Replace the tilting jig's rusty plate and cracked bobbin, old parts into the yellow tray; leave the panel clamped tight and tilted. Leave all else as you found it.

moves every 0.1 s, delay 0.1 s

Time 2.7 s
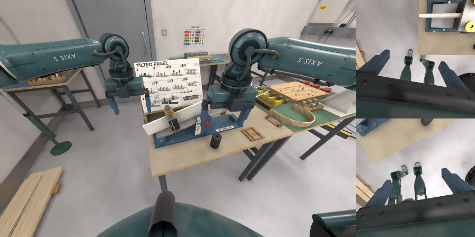C539 R535562322500600499600500508110e605518299 L457566344500600499600500508110e401515294 E495540

hold
R500495500
R500487500
R500483500
R500484500
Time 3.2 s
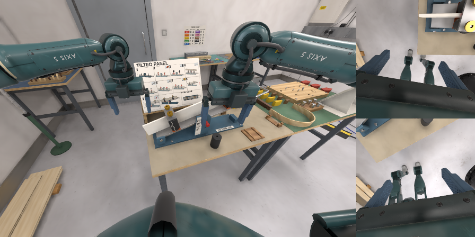C539 R535558322500600499600500508110e604517299 L457566345500600499600500508110e401515294 E495540

R500488500
R500495500
hold
hold
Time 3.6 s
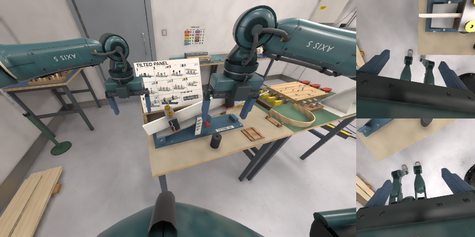C539 R535555322500600499600500508110e604516299 L457566345500600499600500508110e401515294 E495540

hold
B501498501
B502495503
B503492505
B503489507
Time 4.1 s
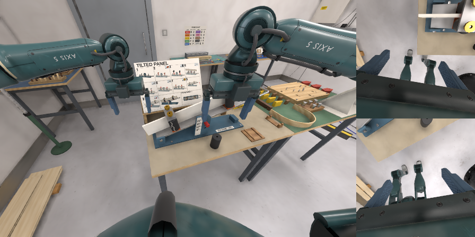C539 R535555322501600499600500508110e604516299 L457566345500600499600500508110e401515294 E495540

B504487509
B506484510
B507481512
B508478514
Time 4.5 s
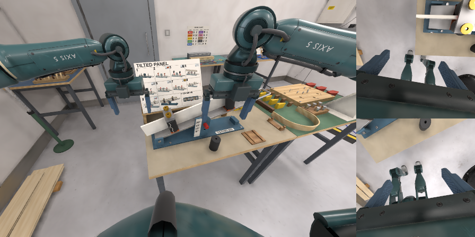C539 R535555322501600499600500508110e604516299 L457566345500600499600500508110e402515294 E495540

B509476515
B510473517
B511471518
B511470519
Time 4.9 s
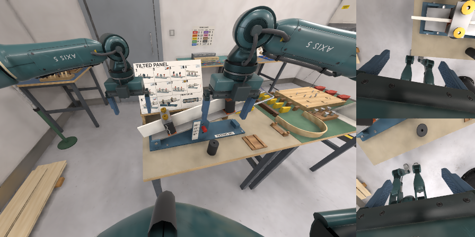C539 R535555322500600499600500508110e604516299 L457566345500600499600500508110e401515294 E495540

B512468521
B513466522
B513464522
B514463523
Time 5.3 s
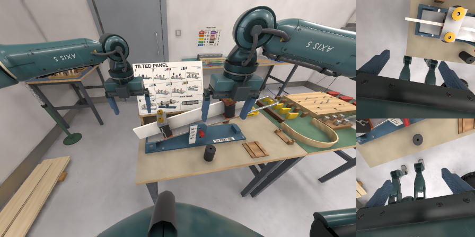C539 R535555322501600499600500508110e604516299 L457566345500600499600500508110e402515294 E495540

B514462524
B514462525
B514462525
B515462524
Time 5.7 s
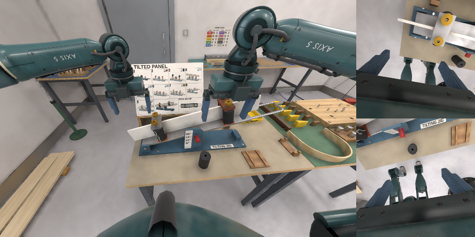C539 R535555322500600499600500508110e604516299 L457566345500600499600500508110e401515294 E495540

B515461525
B515461525
B514462524
B514463523
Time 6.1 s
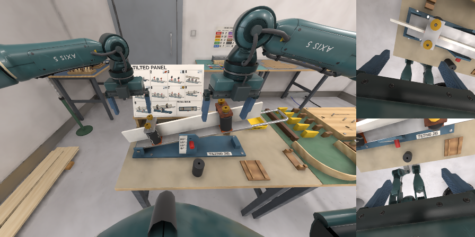C539 R534555322500600499600500508110e604516299 L457566344500600499600500508110e401515294 E495540

B513463523
B513464523
B513466522
B512468521
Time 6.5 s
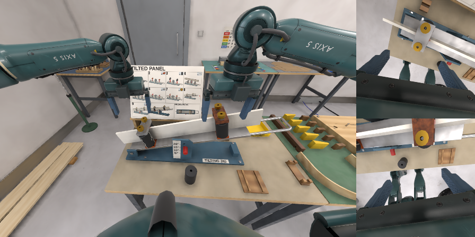C539 R534555322500600499600500508110e604516299 L457566345500600499600500508110e401515294 E495540

B511470519
B510472518
B510473517
B509476515
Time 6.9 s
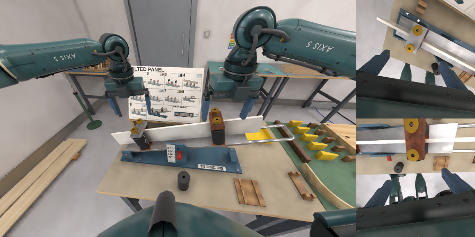C539 R535555322500600499600500508110e604516299 L457566345500600499600500508110e401515294 E495540

B508479513
B507481512
B506484510
B505487508
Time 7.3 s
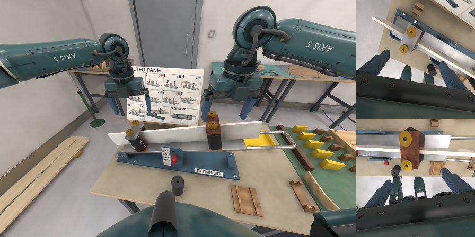C539 R535555322500600499600500508110e604516299 L457566345500600499600500508110e401515294 E495540

B503490507
B502493505
B501496503
hold
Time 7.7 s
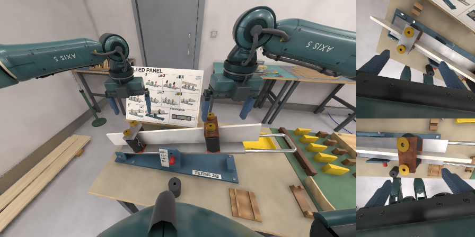C539 R535555322500600499600500508110e604516299 L457566345500600499600500508110e401515294 E495540

hold
hold
E491508
E473524
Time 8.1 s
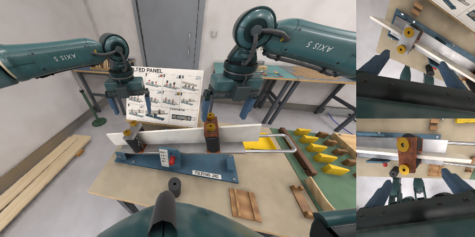C540 R534555323500600499600500509110e603515300 L457566344500600499600500509110e401515294 E495540

E459537
E461535
hold
hold
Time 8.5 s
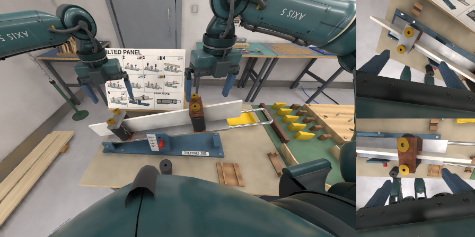C548 R520552329501600499597500524110e592513317 L440564338500600499597500524110e393513280 E486548

hold
hold
hold
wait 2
R513501502500501500490 L509508493500502500492
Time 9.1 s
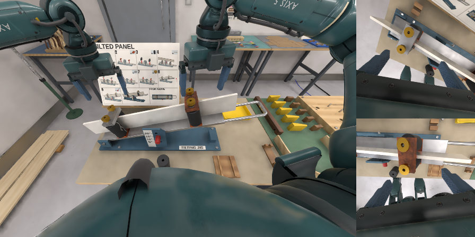C548 R518552329501600499597500525110e591513318 L438564338500600499597500525110e392512279 E485549

R527502503500503500474 L519516486500504500478
R540503504500505500500 L528523480500505500500
R548504506500505500469 L533528477500506500475
R551505507500506500500 L535531474500506500500
